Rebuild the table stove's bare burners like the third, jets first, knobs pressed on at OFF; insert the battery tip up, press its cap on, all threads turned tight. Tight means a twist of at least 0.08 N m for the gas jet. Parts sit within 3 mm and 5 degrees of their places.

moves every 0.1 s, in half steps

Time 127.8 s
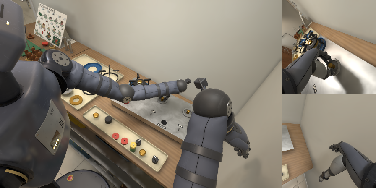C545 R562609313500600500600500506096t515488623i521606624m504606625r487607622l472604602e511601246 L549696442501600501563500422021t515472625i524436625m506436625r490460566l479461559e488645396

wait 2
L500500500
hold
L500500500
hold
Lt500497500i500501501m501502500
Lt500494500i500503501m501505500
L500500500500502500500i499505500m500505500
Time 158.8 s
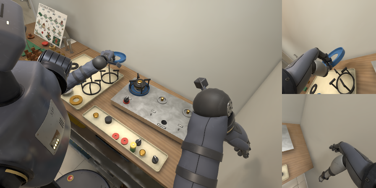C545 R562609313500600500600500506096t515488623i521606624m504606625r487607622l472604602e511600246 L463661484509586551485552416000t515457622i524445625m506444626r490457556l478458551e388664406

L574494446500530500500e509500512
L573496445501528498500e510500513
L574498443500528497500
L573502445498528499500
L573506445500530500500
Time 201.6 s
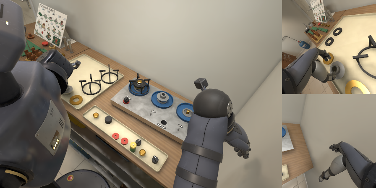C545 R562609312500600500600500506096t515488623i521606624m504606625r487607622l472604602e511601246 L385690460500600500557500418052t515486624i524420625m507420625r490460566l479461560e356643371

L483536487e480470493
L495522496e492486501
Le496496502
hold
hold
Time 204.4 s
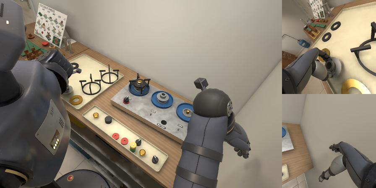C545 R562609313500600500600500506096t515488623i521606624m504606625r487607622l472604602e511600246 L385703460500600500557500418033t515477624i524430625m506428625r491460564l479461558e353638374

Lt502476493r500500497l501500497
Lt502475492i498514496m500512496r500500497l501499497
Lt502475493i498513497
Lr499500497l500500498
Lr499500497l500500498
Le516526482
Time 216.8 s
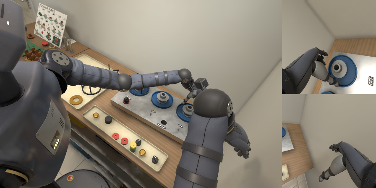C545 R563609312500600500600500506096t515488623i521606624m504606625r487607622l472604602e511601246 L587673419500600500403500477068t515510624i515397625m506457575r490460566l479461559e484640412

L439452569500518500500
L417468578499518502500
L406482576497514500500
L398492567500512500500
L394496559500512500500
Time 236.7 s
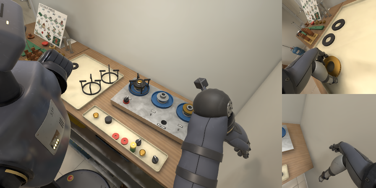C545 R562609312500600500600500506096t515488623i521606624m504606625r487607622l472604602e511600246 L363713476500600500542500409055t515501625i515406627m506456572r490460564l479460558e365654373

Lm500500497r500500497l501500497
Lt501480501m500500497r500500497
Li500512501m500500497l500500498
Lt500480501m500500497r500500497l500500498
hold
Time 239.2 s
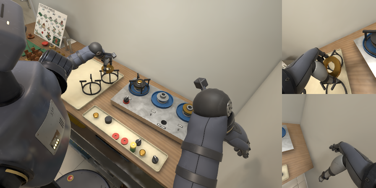C545 R562609313500600500600500506096t515488623i521606624m504606625r487607622l472604602e511601246 L458672482500600500467500405055t515501625i515407627m506455563r490457556l478458551e381650421

L615490475500522500500t501479501e560494556
L615490472500522500500e564490554
L614492469500522500500e567488551
L614492464500522497500e569484548
L612492460500522497500
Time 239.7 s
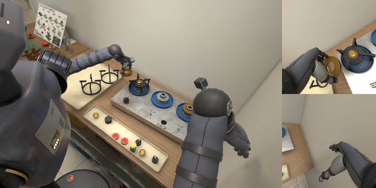C545 R562609313500600500600500506096t515488623i521606624m504606625r487607622l472604602e511600246 L490671474500600500448500414055t515501625i515407627m506455563r490457556l478458551e399647436

L611494457500522497500
L611496454500524500500
L609498450500526500500
L606500448500528497500
L606502445500528497500
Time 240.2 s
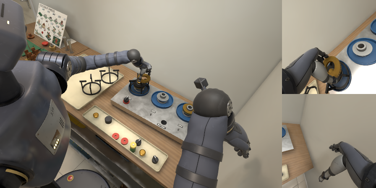C545 R562609313500600500600500506096t515488623i521606624m504606625r487607622l472604602e511600246 L519671461500600500429500429055t515501625i515407627m506455563r490457556l478458551e421642445

L605504439500530497500
L603510435498534499500
L598518434498536499500
L585526442500534497500
L565536452500530497500
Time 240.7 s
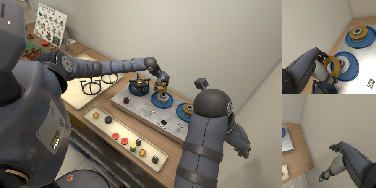C545 R563609313500600500600500506096t515488623i521606624m504606625r487607622l472604602e511600246 L545676445499600501411500454055t515501625i515407627m506455563r490457556l478458551e443645440

L539538469498518496500
L515534487
L502522494
L500506497500500500500
hold
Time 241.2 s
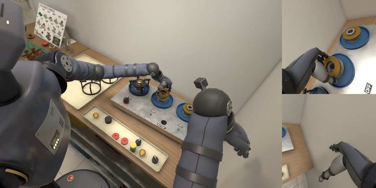C545 R562609313500600500600500506096t515488623i521606624m504606625r487607622l472604602e511600246 L548682442500600500409500458055t515501625i515407627m506455563r490457556l478458551e446648437

hold
hold
L498498499
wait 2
L504500498
L507504498
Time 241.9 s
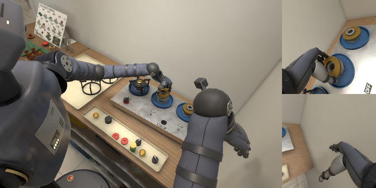C545 R562609313500600500600500506096t515488623i521606624m504606625r487607622l472604602e511600246 L549682442500600500409500458055t515501625i515407627m506455563r490457556l478458551e447648436

L506512499
L500520500
L498524499
L498524499
L500516500
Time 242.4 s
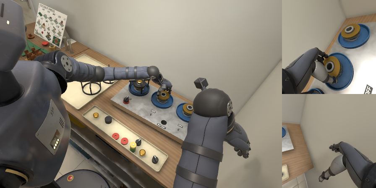C545 R562609313500600500600500506096t515488623i521606624m504606625r487607622l472604602e511600246 L549688442500600500409500458055t515501625i515407627m506455563r490457556l478458551e447650435

L500508500
L500502500
hold
hold
L498500499t501489501i500505501
Lt500501500i500499500
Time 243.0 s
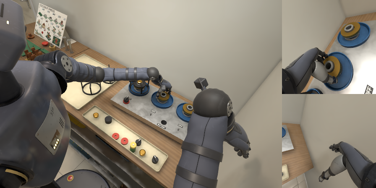C545 R562609313500600500600500506096t515488623i521606624m504606625r487607622l472604602e511600246 L549690442500600500409500458056t515501625i515407627m506455563r490457556l478458551e447650435

Lt500502500i500498500
Lt500502500
Li500499500
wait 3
L500472500t500505499i500496499m500501504r500502502l500502502
L493444502500498500500
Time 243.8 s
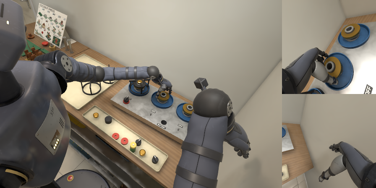C545 R562609313500600500600500506096t515488623i521606624m504606625r487607622l472604602e511600246 L549685442501600500409500458062t515506624i515402626m506456565r490458557l478459552e447649435

L465428516500490500500t500505499i500496499m500501505r500501504l501502502
L431430530500480500500i500497499m500500505r500501503l501502503
L408446540500474500500i500497499m500500505l501501505
L393464547499472502500t500501500i500497499m500500504r500502504
L387478549499472502500i500496499m500500503
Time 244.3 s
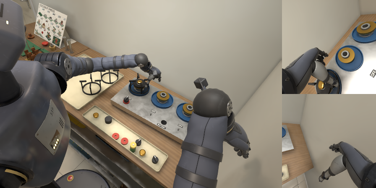C545 R562609313500600500600500506096t515488623i521606624m504606625r487607622l472604602e511600246 L527671452501600500420501440068t515511624i515400625m506456573r490460562l479461558e431643444

L387488549499474502500r500500502l500500502
L387494549499476502500i500497499r500500502
L384496549502476501500
L381500550502476501500r500500502
L383502551500476503500
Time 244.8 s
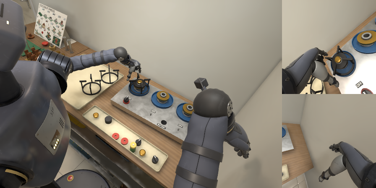C545 R562609312500600500600500506096t515488623i521606624m504606625r487607622l472604602e511600246 L496669465501600500435501424070t515511624i515396624m506456574r490461565l479461559e404643441

L382504548500476503500r500499501
L383508547499478502500
L382510545499478502500
L382510545502478501500
L382510545502478501500
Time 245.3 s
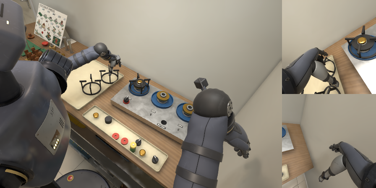C545 R562609313500600500600500506096t515488623i521606624m504606625r487607622l472604602e511600246 L467671477501600500451501413070t515511624i515396624m506456574r490460566l479461559e384648426

L381512542500478503500e443498449
L383514541499478502500e447494451
L384516539500478500500e455496450
L385516538502478501500e461496452
L384516537502478501500
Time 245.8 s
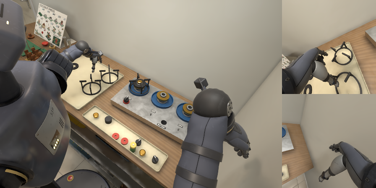C545 R562609313500600500600500506096t515488623i521606624m504606625r487607622l472604602e511600246 L432675489501600500472500404070t515511624i515396624m506456574r490460566l479461559e370647412

L384518537500478500500
L384522537500478500500
L385524535502478501500
L385524535502478501500e501514476
L384526532499478502500e508518483
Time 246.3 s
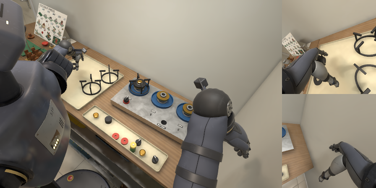C545 R562609313500600500600500506096t515488623i521606624m504606625r487607622l472604602e511600246 L399681500501600500493500400070t515511624i515396624m506456574r490460566l479461559e365648403

L386532531499476502500
L387534532502476501500
L387538532502476501500
L390544531502476501500
L396550531502476501500
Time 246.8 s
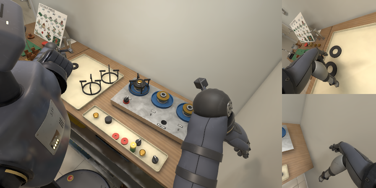C545 R562609312500600500600500506096t515488623i521606624m504606625r487607622l472604602e511600246 L368692508501600500516500401070t515511624i515396624m506456574r490460566l479461559e366648404

L413558524500478500500
L434562520502484501500
L463556512502492501500
L488544506
L499524502
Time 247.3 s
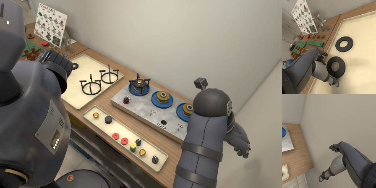C545 R562609313500600500600500506096t515488623i521606624m504606625r487607622l472604602e511600246 L355707512501600500525500403070t515511624i515396624m506456574r490460566l479461559e369648409

hold
hold
hold
hold
L508512503499498502500
L512522504
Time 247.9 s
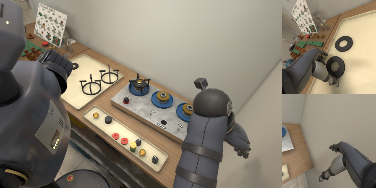C545 R562609312500600500600500506096t515488623i521606624m504606625r487607622l472604602e511600246 L356708512500600500526500403070t515511624i515396624m506456574r490460566l479461559e370649410

L508528503
L502528501
L500516500
hold
hold
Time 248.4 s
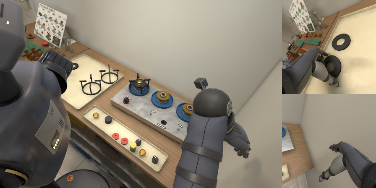C545 R562609312500600500600500506096t515488623i521606624m504606625r487607622l472604602e511600246 L357713513500600500526500403070t515511624i515396624m506456574r490460566l479461559e372650411

Lt500494501i500507501
Lt500493501i500508501
Lt500494500i500507500
Lt500495500i500506500
Lt500495500i500506500
Lt500498500i500503500
Lt500493501i500508501r500500499
Lt500487502i501514502m500500497r500500497l501499498
Lt500483501i501517501
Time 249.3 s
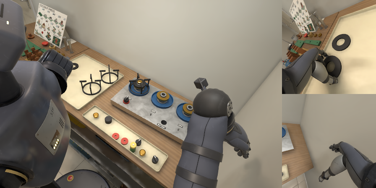C545 R562609312500600500600500506096t515488623i521606624m504606625r487607622l472604602e511600246 L357713513500600500526500403056t515502625i515406625m506456572r490460564l479461558e372650411

Lt500484501i501517501m500500497r500500497l501500497
Lm500500497r500500497l500500498
Lm500500497l500500498
Lm500500497r500500497l500500498
L501498498
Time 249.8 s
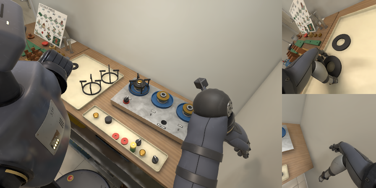C545 R562609312500600500600500506096t515488623i521606624m504606625r487607622l472604602e511600246 L357713512500600500526500403055t515501625i515406625m506456567r491460560l479461555e372650411

L504480498m500500497r499500497l500499498
L510456497500502500500
L535434491500510500500m500500497r500499498l500499498
L562426482500520500500
L582432475500524500500
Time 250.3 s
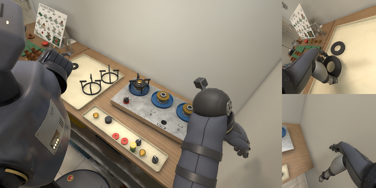C545 R562609313500600500600500506096t515488623i521606624m504606625r487607622l472604602e511600246 L367699510499600500516500401055t515501625i515406625m506456564r490459557l478459552e368649406

L595442472500524500500m500499499r499499499l500499499
L602452472500524500500
L605458472498522499500
L604464469498522499500r500498499
L607466469500522497500
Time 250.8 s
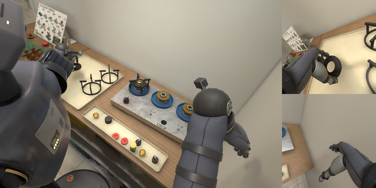C545 R562609313500600500600500506096t515488623i521606624m504606625r487607622l472604602e511600246 L395687501499600500495500400056t515501625i515406625m506455563r490457556l478458551e367650402

L607468469500522497500
L608470467500520500500
L608474467500520500500
L607476469498520499500
L606476468498520499500
